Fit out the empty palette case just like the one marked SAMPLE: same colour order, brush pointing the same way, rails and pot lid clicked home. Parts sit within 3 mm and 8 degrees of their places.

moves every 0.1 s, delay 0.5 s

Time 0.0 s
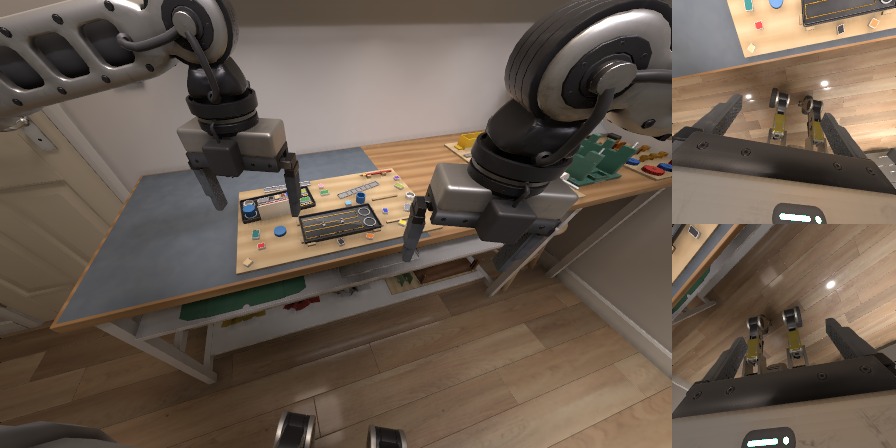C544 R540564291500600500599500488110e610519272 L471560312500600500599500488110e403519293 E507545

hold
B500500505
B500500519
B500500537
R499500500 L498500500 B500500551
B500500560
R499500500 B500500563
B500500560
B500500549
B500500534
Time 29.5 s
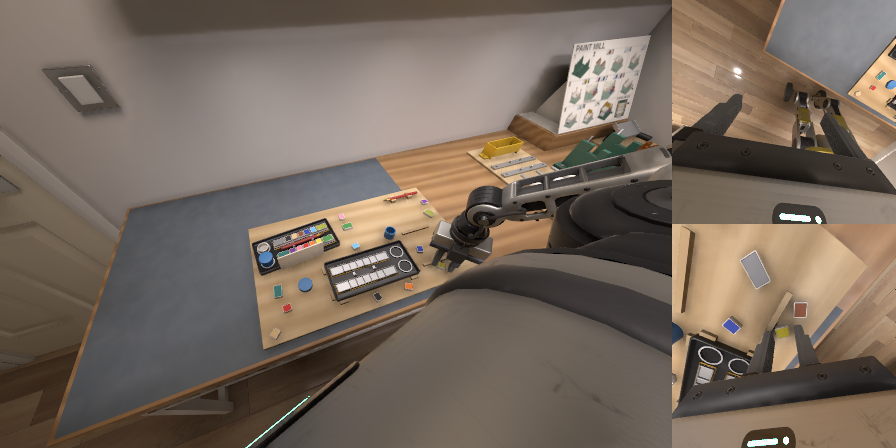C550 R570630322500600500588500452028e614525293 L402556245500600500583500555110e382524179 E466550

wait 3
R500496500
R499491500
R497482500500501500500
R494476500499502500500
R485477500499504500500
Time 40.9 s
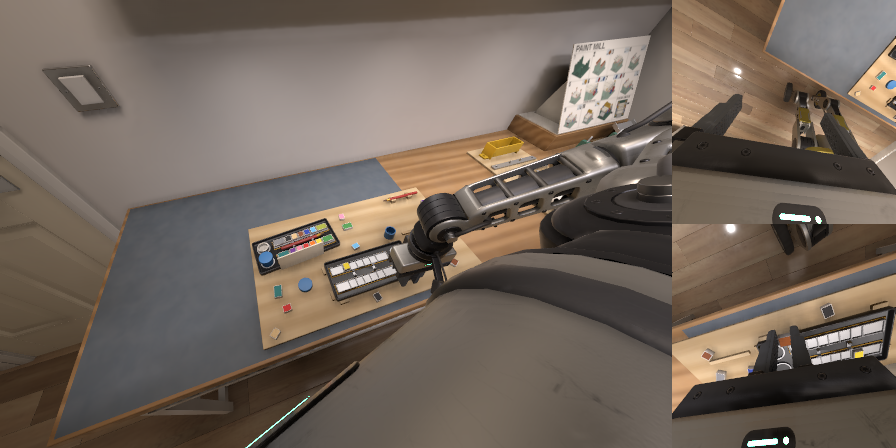C550 R542621309501600500405500468018e605533308 L402556244500600500583500555110e382524179 E466550

R483501509500481500500
R482501510500481500500
R483502510500481500500
R482502510501481500500
R483502510501481500500
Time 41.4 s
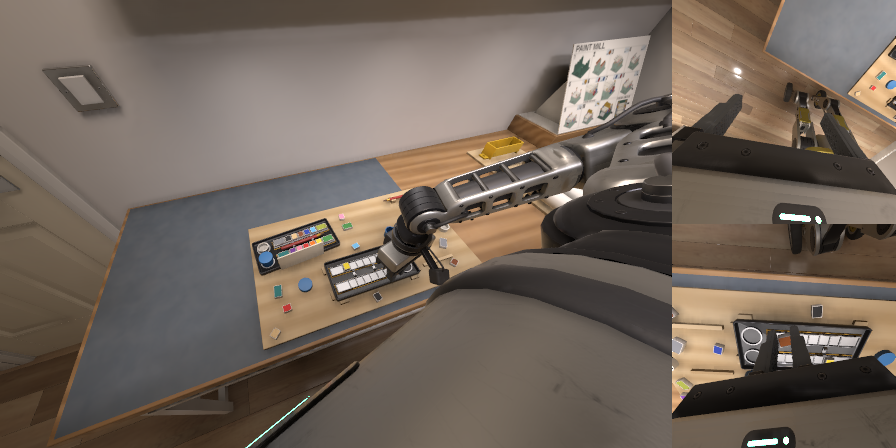C550 R534621313500600500423500437018e600537314 L402556245500600500583500555110e382524179 E466550

R484502509500480500500
R485503508500480500500
R486503508500481500500
R488503507500481500500
R490503506500481500500
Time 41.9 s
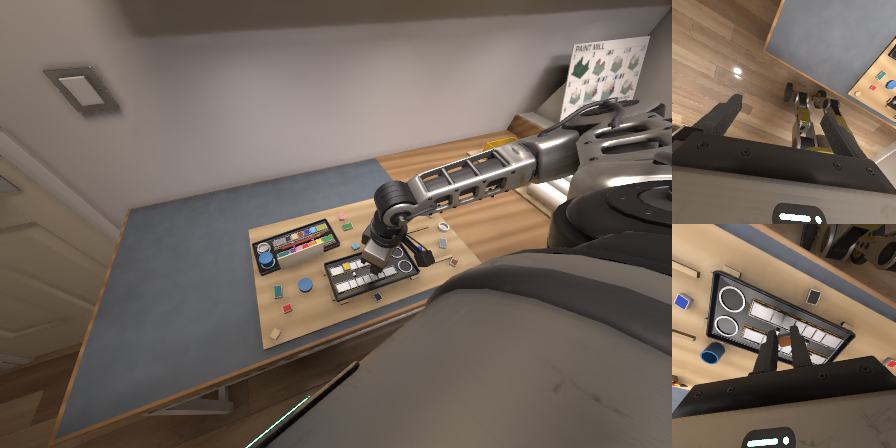C550 R522624319500600500451501413018e589542322 L400558243500600500583500556110e382525177 E466550

R492503505500481500500
R493502503500481500500e491498506
R495502502500481500500
R496501502500481501500
R498501502500482500500
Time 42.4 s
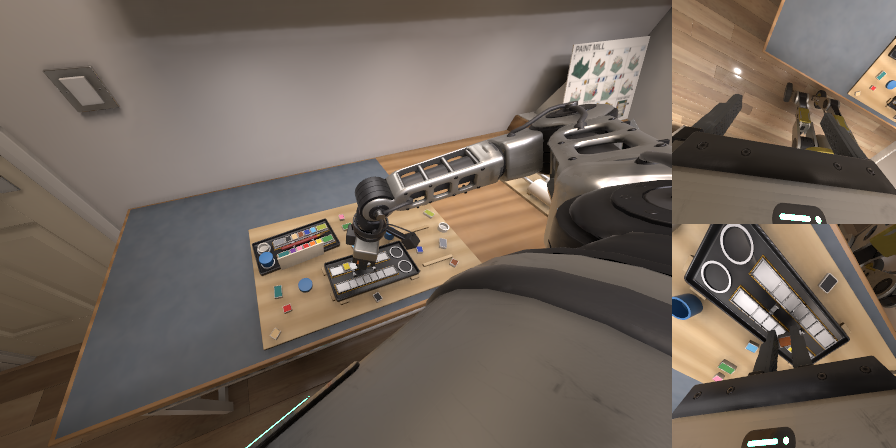C550 R515625323500600500486500401018e583545326 L400558243500600500583500556110e382525177 E466550

R499501501500483500500
R499500500500489500500
R500500500500495500500
hold
hold
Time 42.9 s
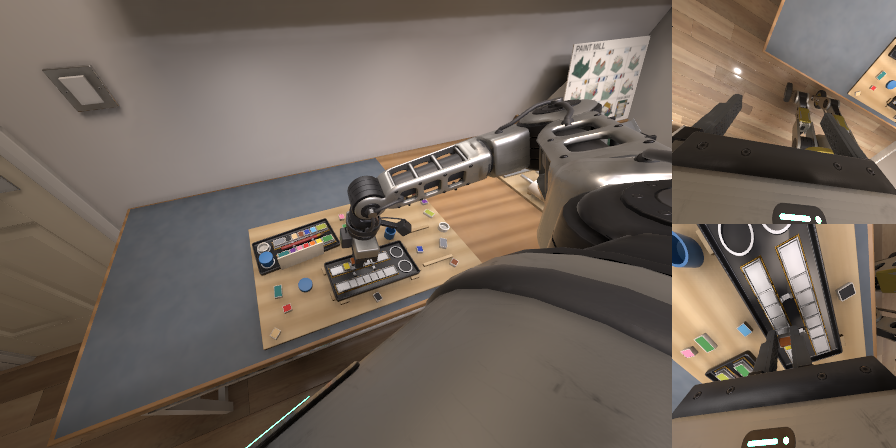C550 R515625324500600500521500402018e582543328 L402557244500600500583500555110e382524179 E466550

R500500500500500500500
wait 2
R500503500
R500506501
R500507501
R500506500
R500505500
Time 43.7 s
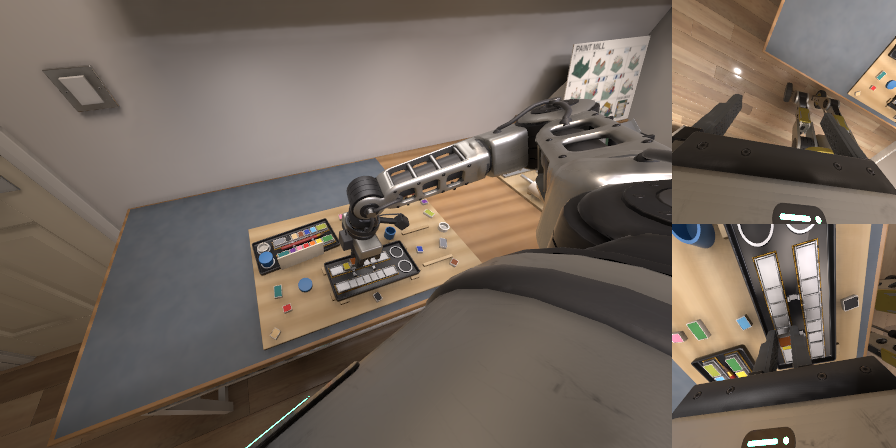C550 R515625324500600500531500405018e582543328 L402557245500600500583500555110e382524179 E466550

R500504500
R500503500
hold
hold
hold
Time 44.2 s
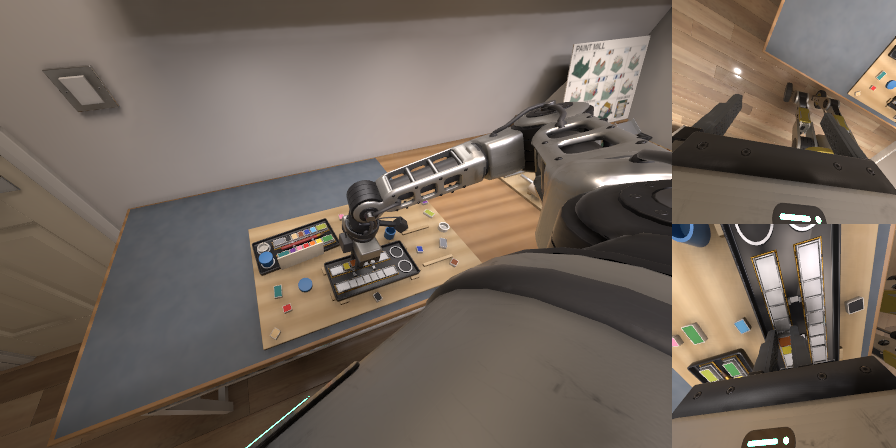C550 R515628324500600500531500405018e581544328 L402557244500600500583500555110e382524179 E466550

R500500500500500500510
R500500500500500500506
hold
hold
hold
hold
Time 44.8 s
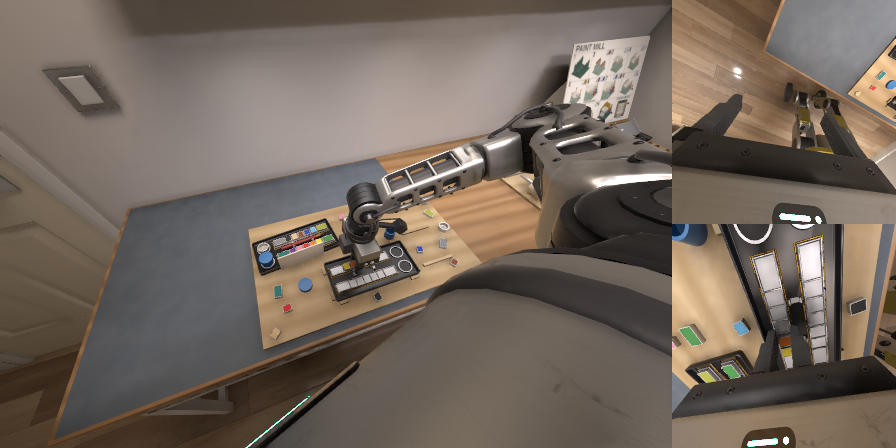C550 R515629325500600500531500405023e581545328 L402557245500600500583500555110e382524179 E466550

R500496500
R500491500
R499485502
R498481506500500500504
R496485515500501500500
R494493525500502500500
R491499535500502500500
R490501543500503500500
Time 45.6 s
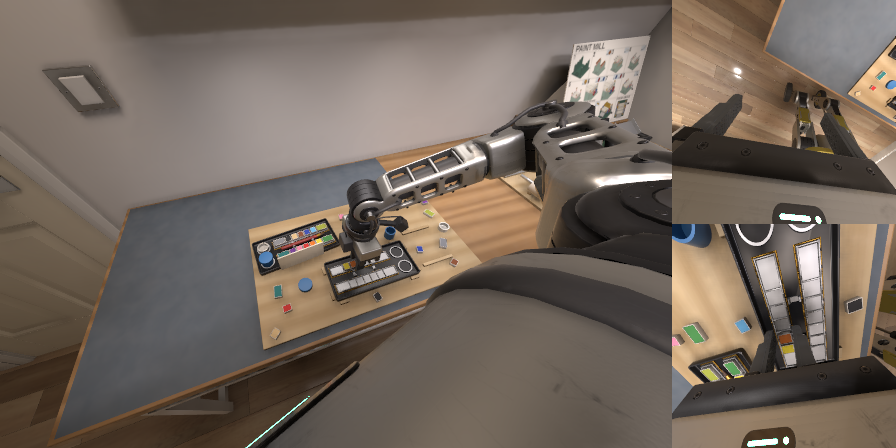C550 R515625325500600500531500405024e582543328 L402557244500600500583500555110e382524179 E466550

R489502546500504500500
R489503546500504500500e479501509
R488504545500504500500e477501509
R489505543501503500500e477503508
R492505534501502500500
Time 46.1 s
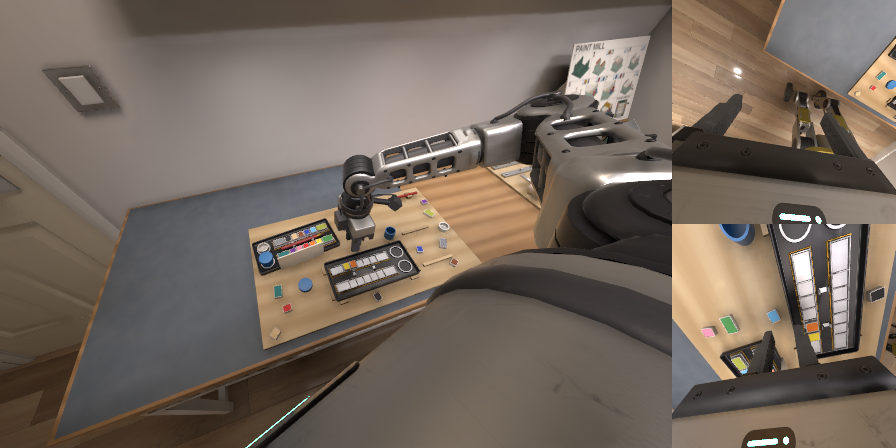C550 R511621340500600500528500404028e578542330 L402557245500600500583500555110e382524179 E466550

R495503524
R497502513500501500500
R499502505
hold
R500500500
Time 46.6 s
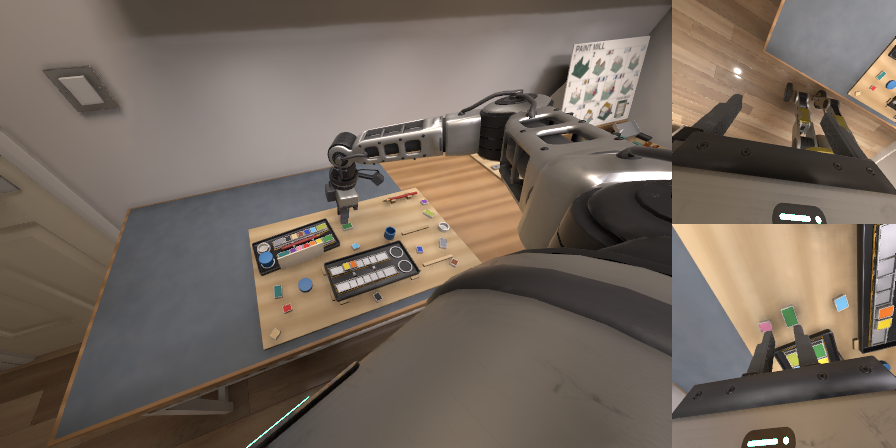C550 R506624363500600500522500402028e567544334 L402557244500600500583500555110e382524179 E466550

hold
hold
hold
R500505500
R500511500
R500513500
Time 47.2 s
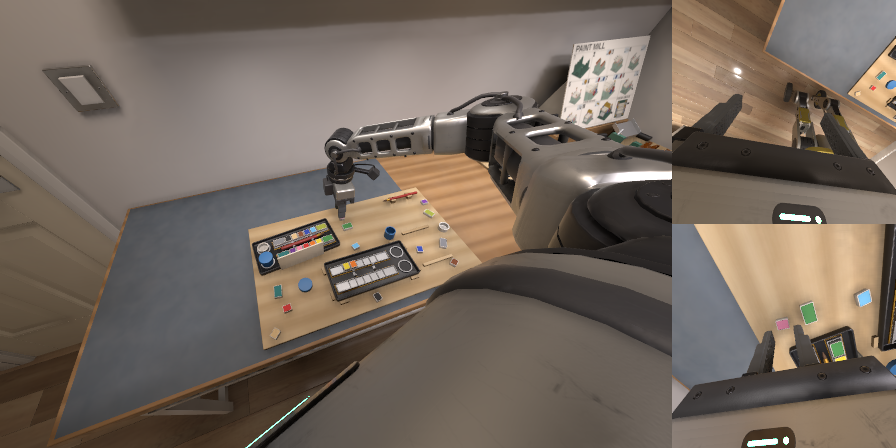C550 R505624366500600500521500402028e565544335 L402557245500600500583500555110e382524179 E466550

R500512500
R500509500
R500505500
hold
hold
R500500500501500500472
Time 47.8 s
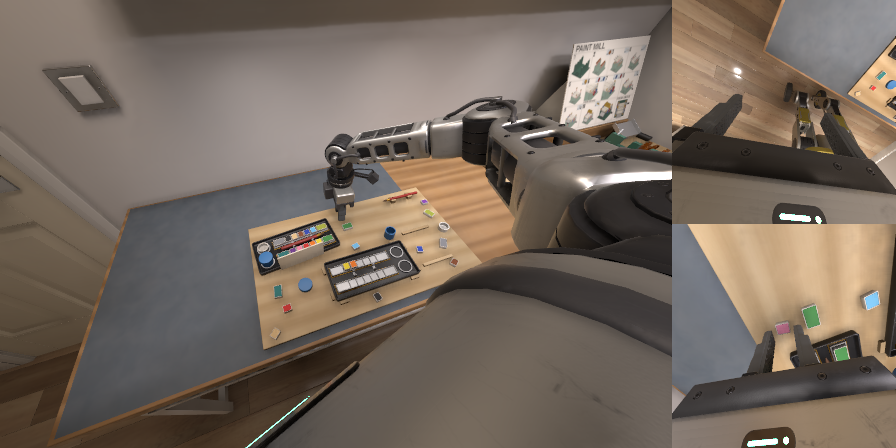C550 R505629366500600500521500402028e564546335 L402557245500600500583500555110e382524179 E466550

hold
hold
hold
hold
hold
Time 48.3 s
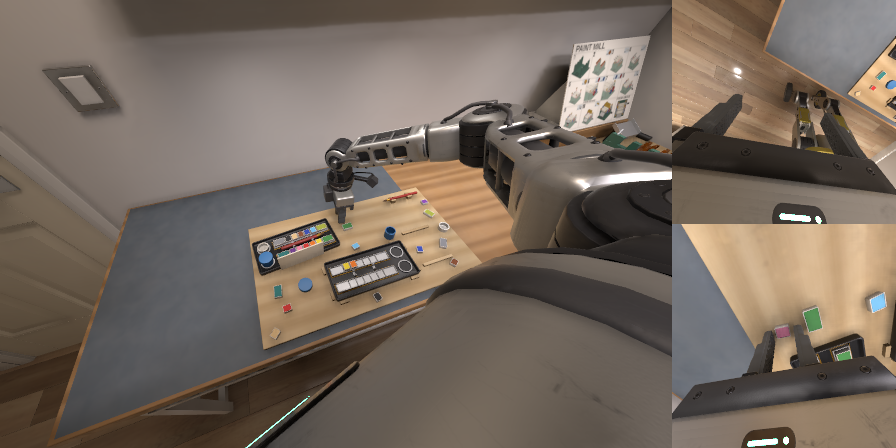C550 R505630366500600500521500402026e563547335 L402557245500600500583500555110e382524179 E466550

R500496500
R500491500
R501483498
R502477494
R506480486499499500500
R510488476499498500500
R514496466500498500500
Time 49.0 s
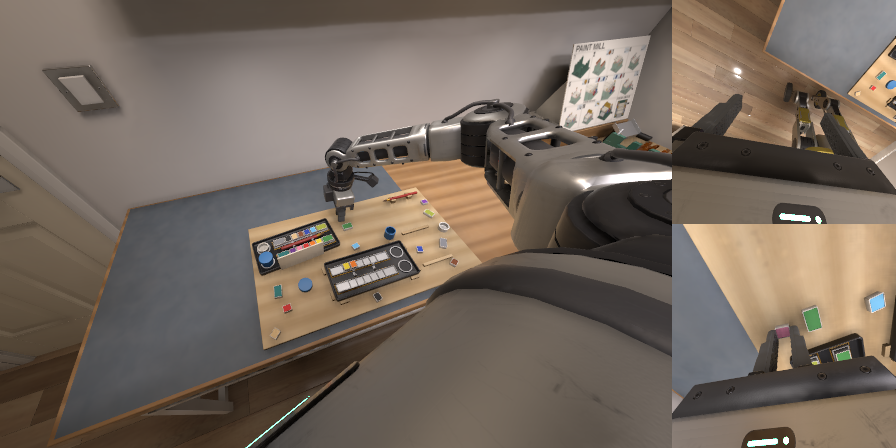C550 R505629366500600501521501402018e564546335 L402557245500600500583500555110e382524179 E466550

R517500459500497500500
R518503456499496500500
R518505456499496500500
R517507457499496500500
R516507460500497500500e515498491
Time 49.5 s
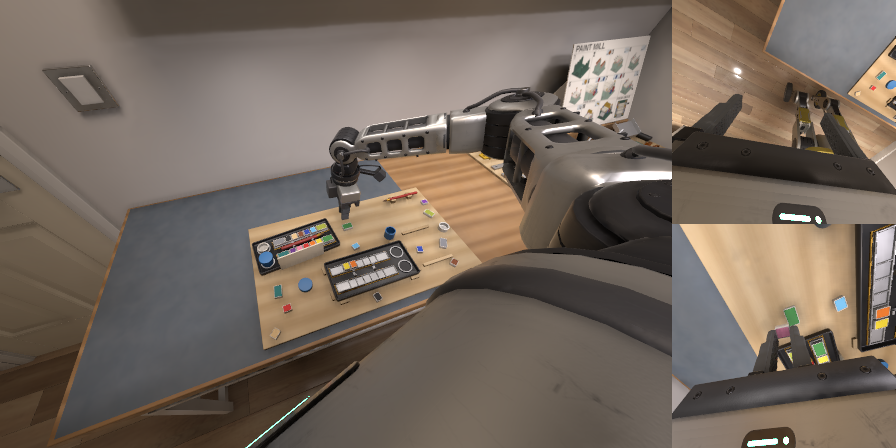C550 R509620356500600501523501403018e573542332 L402557245500600500583500555110e382524179 E466550

R513506468500498500500e510496494
R508505478e506499496
R505503488499499500500
R502502495
hold
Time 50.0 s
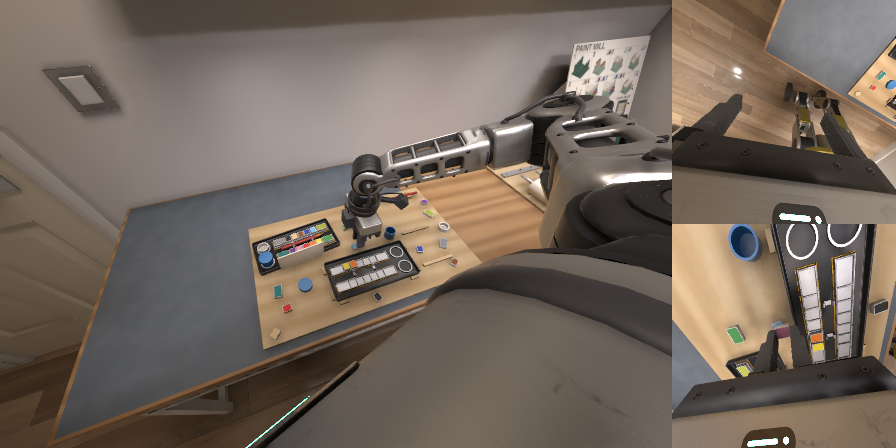C550 R518623333500600501530501405018e585541326 L402556245500600500583500555110e382524179 E466550

hold
R500500500
hold
hold
R500503500
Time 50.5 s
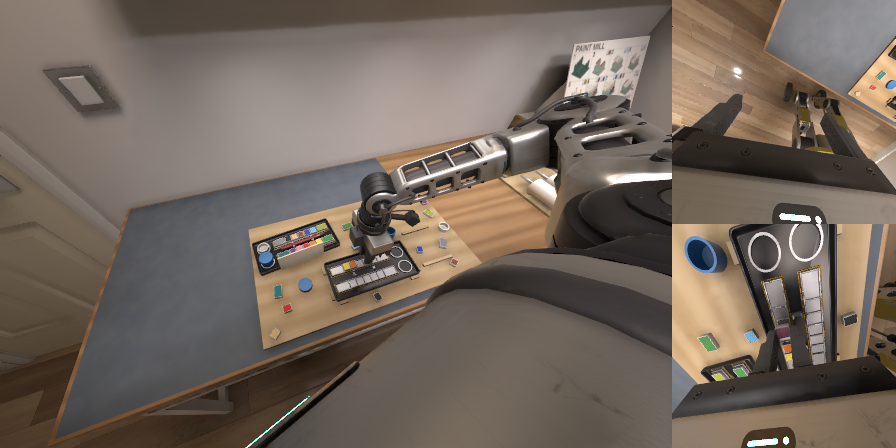C550 R520625326500600500531500405018e587541325 L402557245500600500583500555110e382524179 E466550

R500506500
R500507500
R500507500
R500505499
R500504500
hold
R500502500
hold
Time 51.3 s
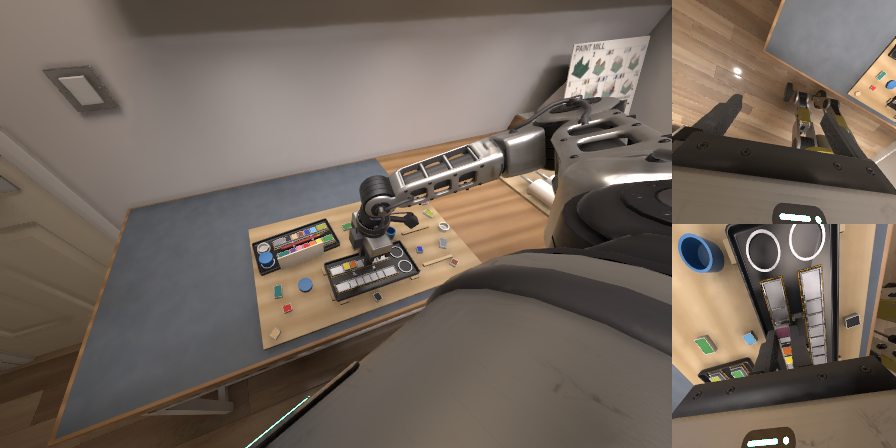C550 R520627326500600500531500405018e586542325 L402557245500600500583500555110e382524179 E466550

hold
hold
R500500500500500500510
R500500500500500500506
hold
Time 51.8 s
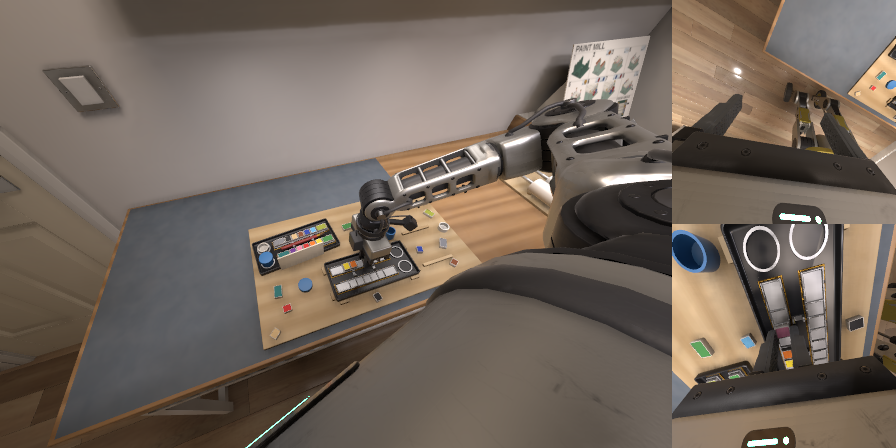C550 R520629326500600500531500405018e586543326 L402557245500600500583500555110e382524179 E466550

hold
hold
hold
hold
hold
R500496500
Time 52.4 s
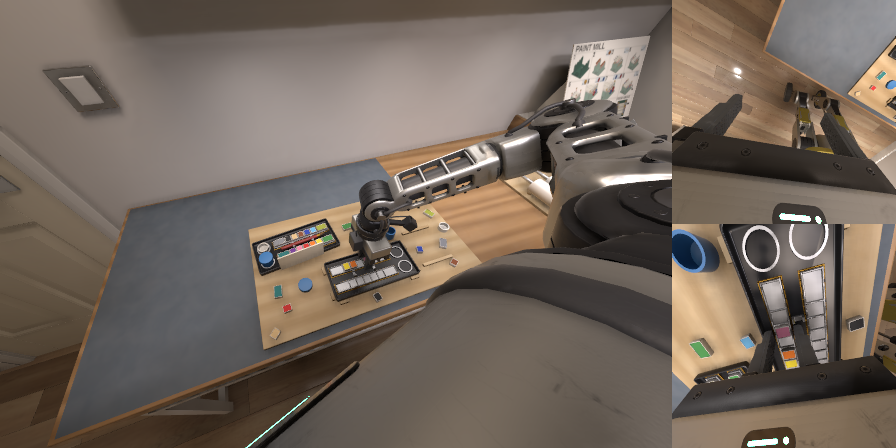C550 R520629326500600500531500405028e586543326 L402557245500600500583500555110e382524179 E466550

R500491500
R500482501500501499500
R501476501500504499504
R504480503500509500500
R507488507500514500500
R511494512500518500500
R515498516500519500500
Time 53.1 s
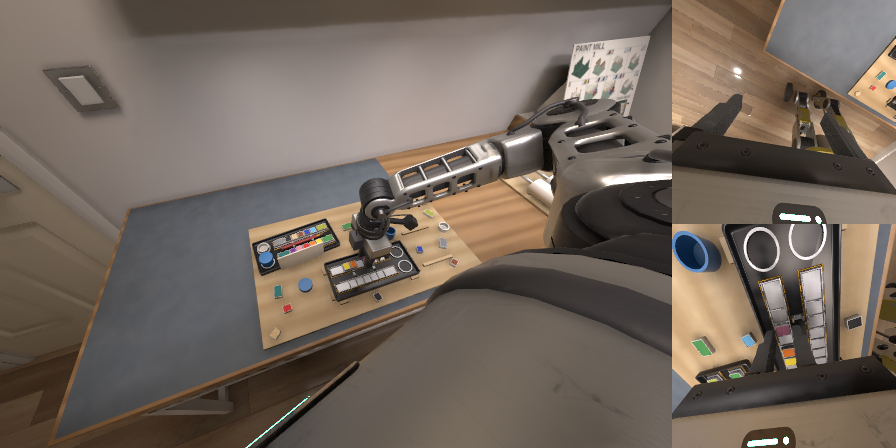C550 R521626326500600500531500405024e587541325 L402557244500600500583500555110e382524179 E466550

R520500520500519500500
R524501524500519500500
R528501528500520500500
R531500531500520500500
R532500532500519500500
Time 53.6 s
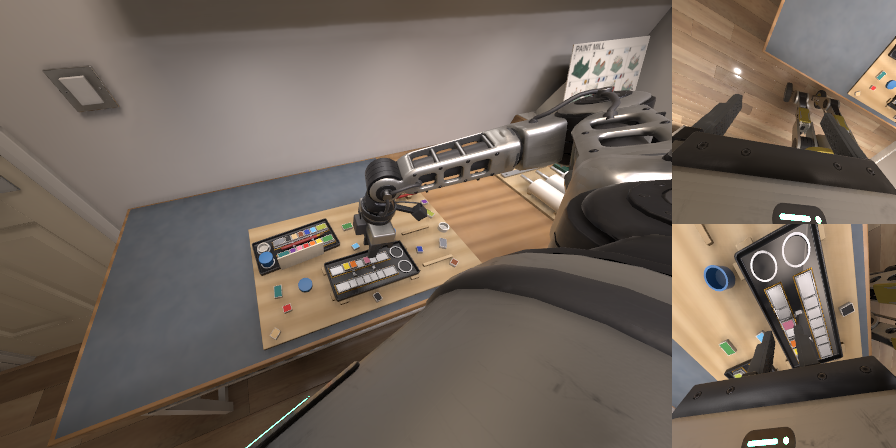C550 R524618330500600500508500400028e592538322 L402557245500600500583500555110e382524179 E466550

R532501532500519500500
R532503533501519500500
R533504533501519500500
R533504533500519500500
R532504533500519500500
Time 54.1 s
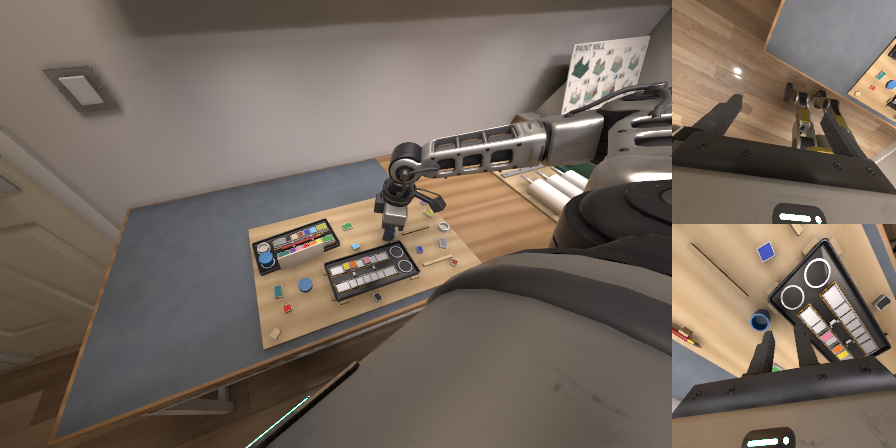C550 R539619345500600500472500404028e599535316 L402557245500600500583500555110e382524179 E466550

R531505532500519499500
R530506530500519499500
R527506527501519500500
R524505524501520500500
R519504520500520500500
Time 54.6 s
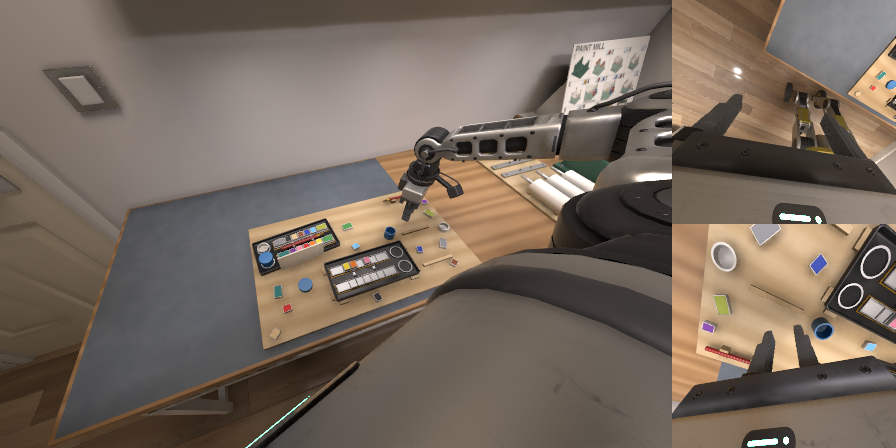C550 R557620362500600500439500420028e600534314 L402557245500600500583500555110e382524179 E466550

R515503515500519499500e492501508
R510502510501516499500
R506501507501513500500
R503501502500508500500
R501501501500504500500
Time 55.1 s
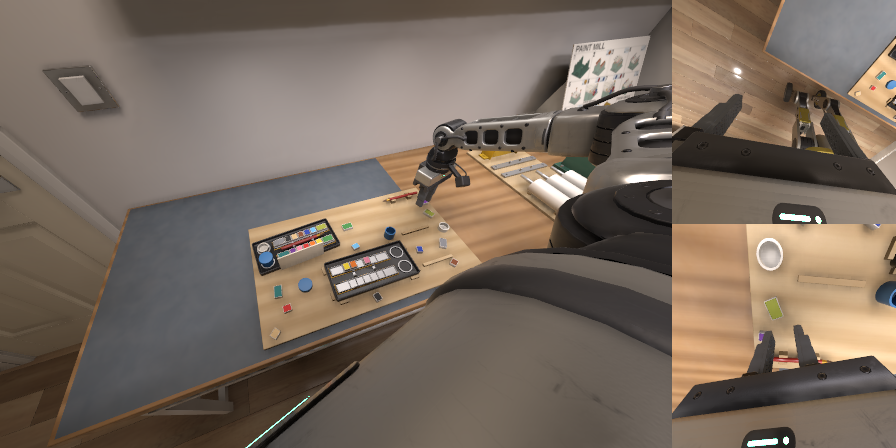C550 R572623377500600500415500448028e597537318 L402557244500600500583500555110e382524178 E466550

hold
hold
hold
hold
hold
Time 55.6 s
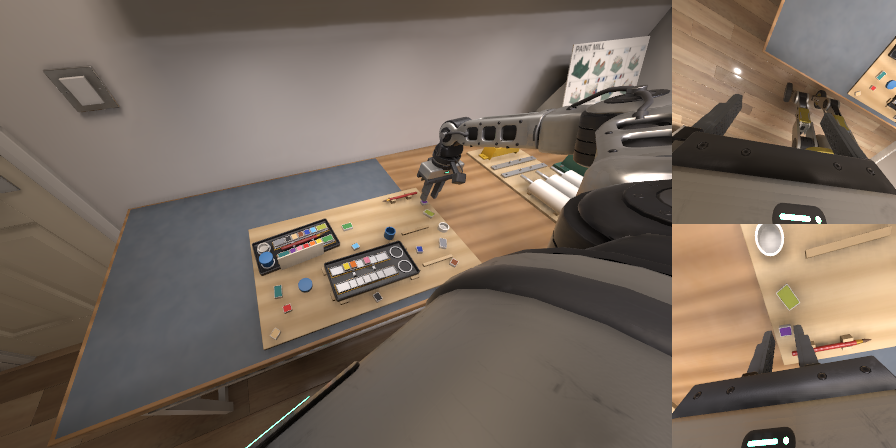C550 R576624381500600500405500469028e595537319 L402557245500600500583500555110e382524179 E466550

R499505500500502500500
R499511500500504500500
R499513500500504500500
R499511500500503500500
R499508500
R500505500
hold
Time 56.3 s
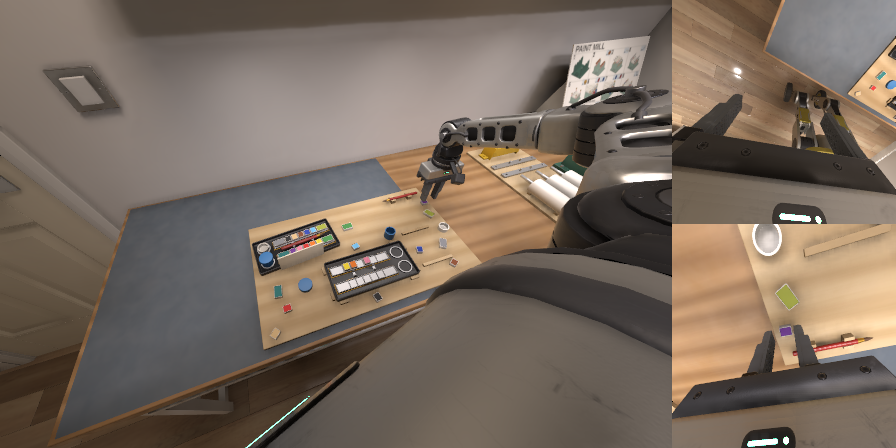C550 R575626381500600500404500472028e594538320 L402557244500600500583500555110e382524179 E466550

R500501500
R500500500500500500472
hold
hold
hold
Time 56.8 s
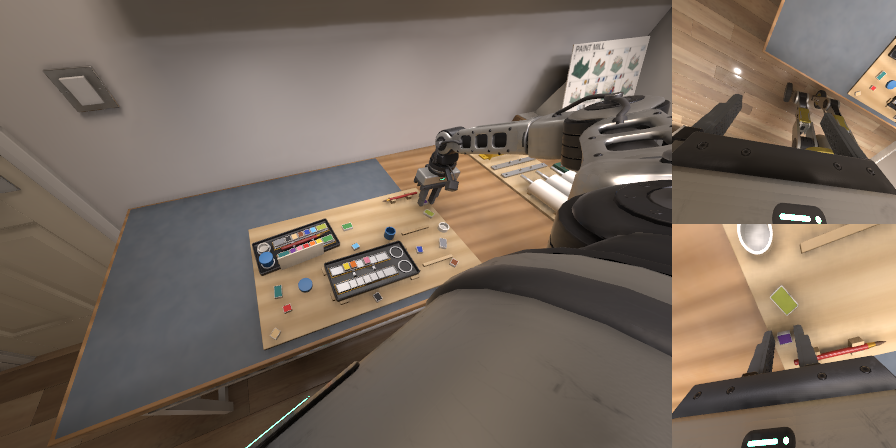C550 R575630381500600500403500475028e593539321 L402557245500600500583500555110e382524179 E466550

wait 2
R500497500
R500492500500499500500
R500482500500497500500
R500474499500495500500
R497475497500489500500
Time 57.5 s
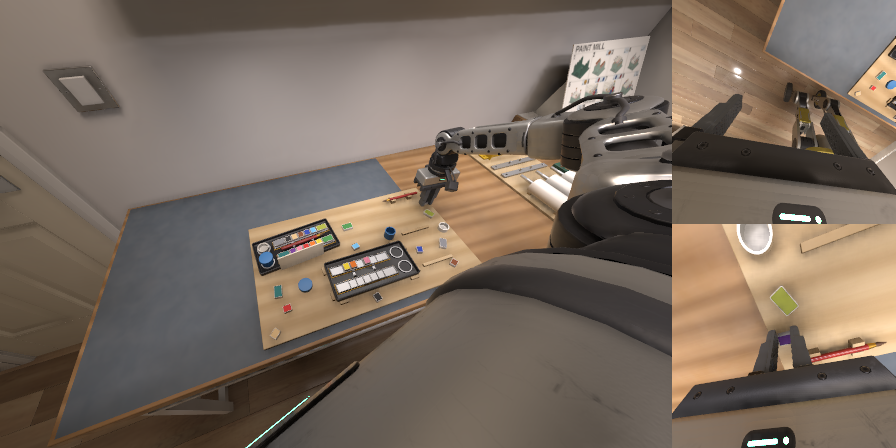C550 R575630381500600500403500475018e593539321 L402557245500600500583500555110e382524179 E466550

R495482494500484500500
R492491491500482500500
R489497487500481500500
R484500482499480500500
R480500478499480500500
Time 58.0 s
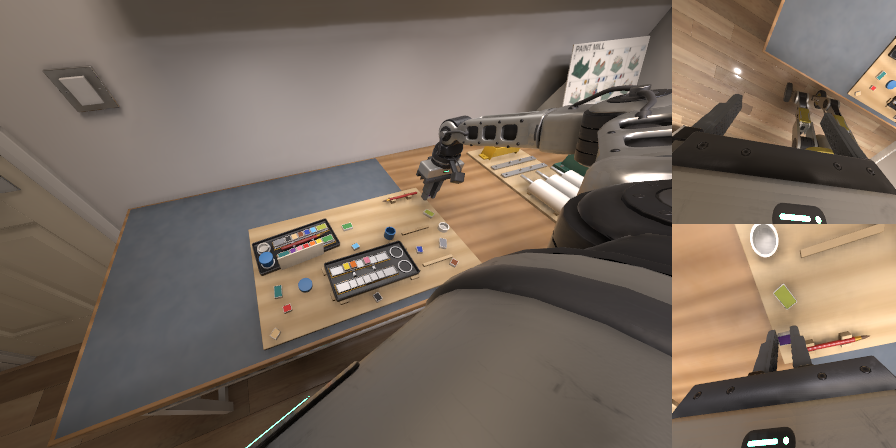C550 R575621380500600500406500466018e596536318 L402557244500600500583500555110e382524178 E466550

R476500473500481500500
R474501470500481500500
R472501468500481500500
R470502467499481500500
R469503466499481501500
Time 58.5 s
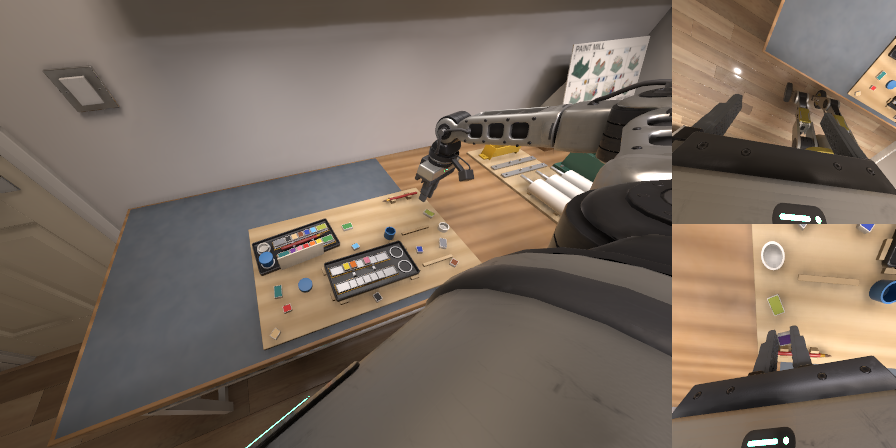C550 R567618372500600500424500435018e600534315 L402557245500600500583500555110e382524179 E466550

R469504465499481501500
R470504466500481500500
R470505467500481500500
R472506468500481500500
R474506471500480500500
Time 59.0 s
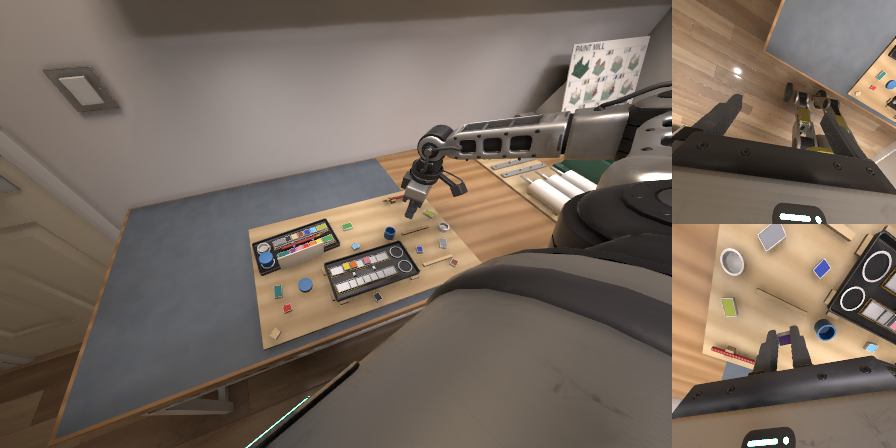C550 R552619355500600500452500412018e602533313 L402557245500600500583500555110e382524179 E466550

R477506475499480500500e489505511
R481506478499481500500e488503511
R485504484500481500500
R489504487500481500500
R493503492500482501500
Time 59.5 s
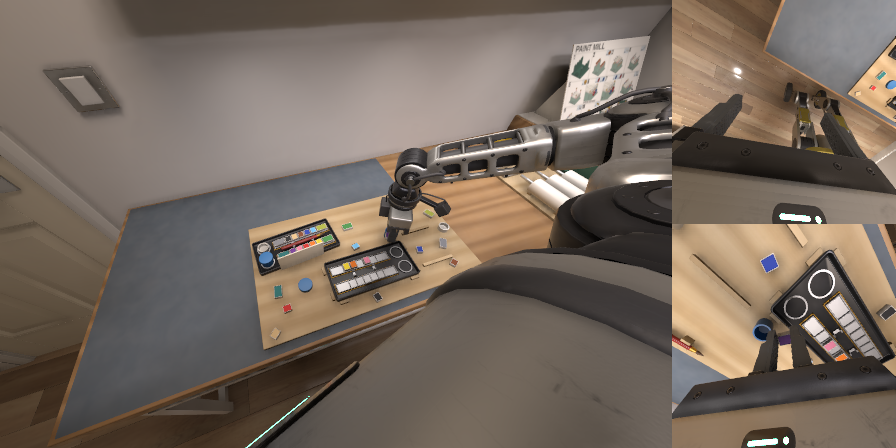C550 R536622338500600501486501401018e598537317 L402557245500600500583500555110e382524179 E466550

R495502495500484501500
R498501498500490500500
R499501499500496500500
R500500500500499500500
hold
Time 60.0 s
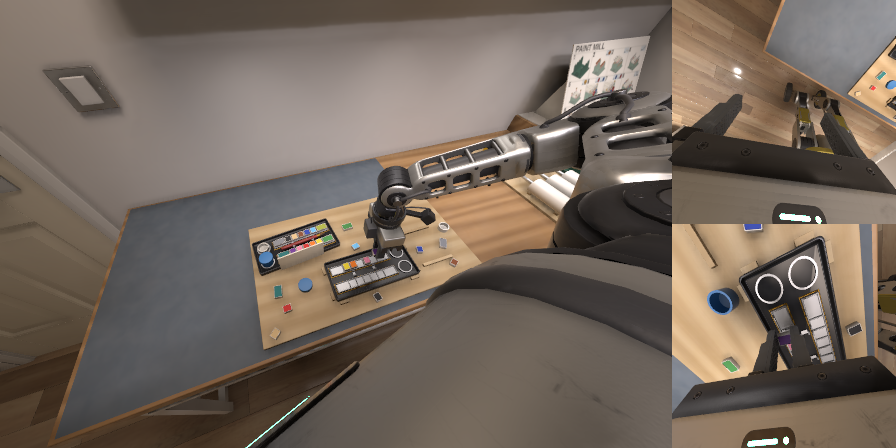C550 R528624329500600500522500402018e593538321 L402557245500600500583500555110e382524179 E466550

hold
hold
hold
R500503500
R500507500
R500508500500499499500
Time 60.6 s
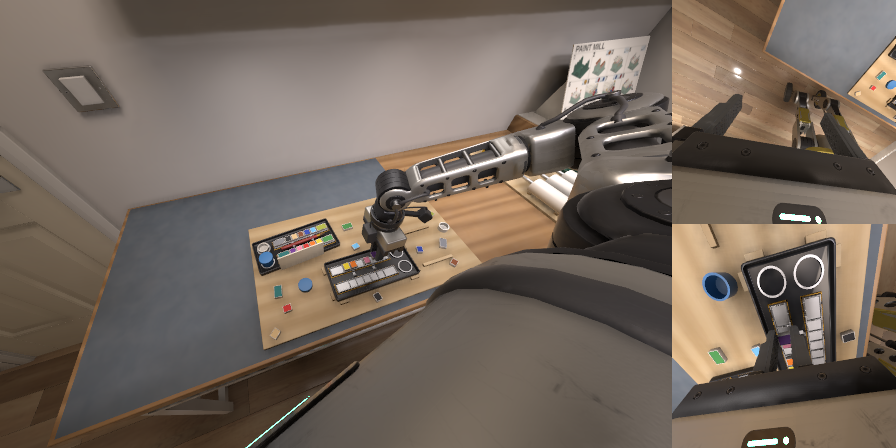C550 R528624329500600500531500405018e593539321 L402557245500600500583500555110e382524179 E466550

R500506500
R500505500500500500500
R500504500
R500503500
R500502500
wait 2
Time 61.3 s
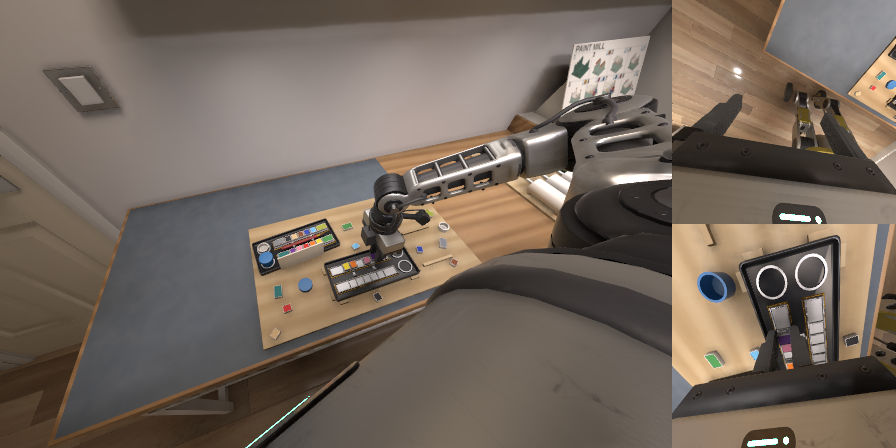C550 R528628329501600500532500405018e591540322 L402557245500600500583500555110e382524179 E466550

hold
R500500500500500500510
R500500500500500500506
hold
hold
hold
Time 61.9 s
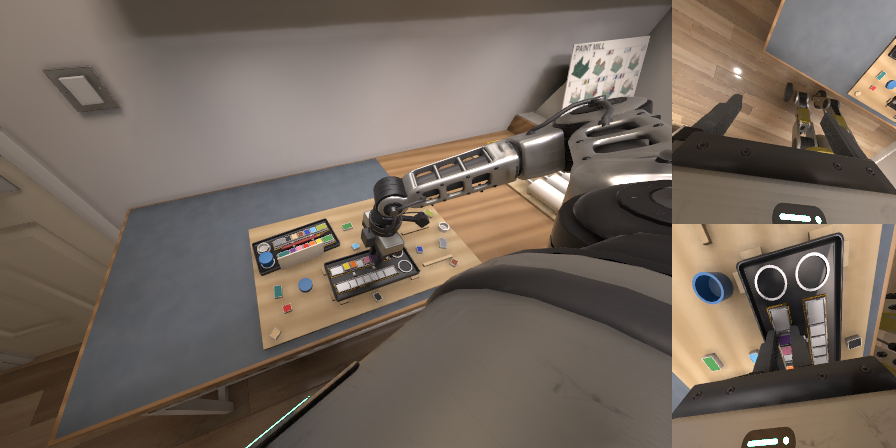C550 R528629329500600500532500405018e591540322 L402557245500600500583500555110e382524179 E466550

hold
R500496500
R500491500
R500483500500503500500
R499478499500506500504
R496482498500512500500
R493491495500517500500
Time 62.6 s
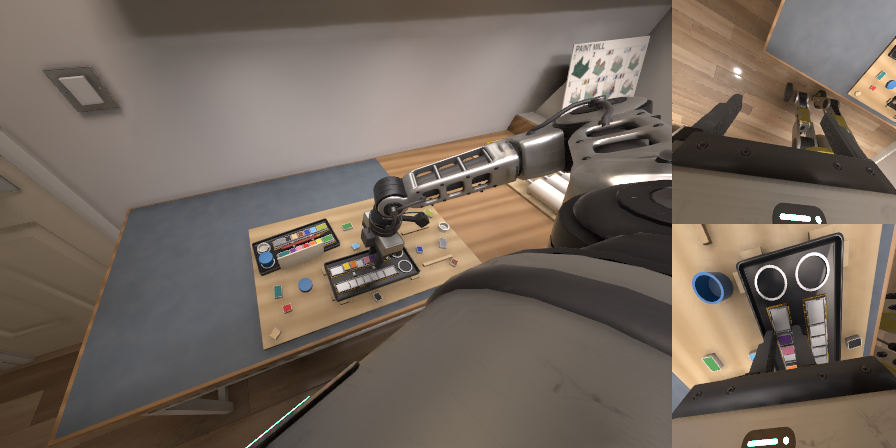C550 R528629329500600500532500405024e591540322 L402557245500600500583500555110e382524179 E466550

R488496493500519500500
R484499490500519500500
R478500487500519500500
R473500484500519500500
R468501481500520500500e469511517
